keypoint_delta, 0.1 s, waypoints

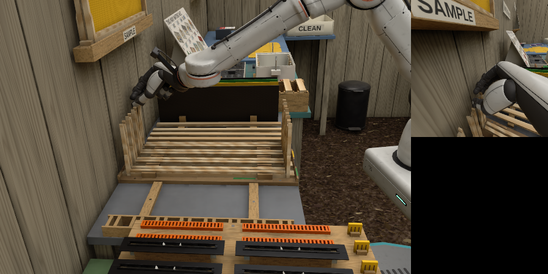R -229 368 1090, -74 66 12, -5 -22 97, 14, tips 22 48 176, 32 77 175, 9 90 179, -14 61 79, -31 59 72. Base. Camera 537, -2 42 91, 100 5 0

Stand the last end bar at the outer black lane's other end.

R506507498494492514496497488t498512496i500500500m499488496r500500500l501499500 B500500500
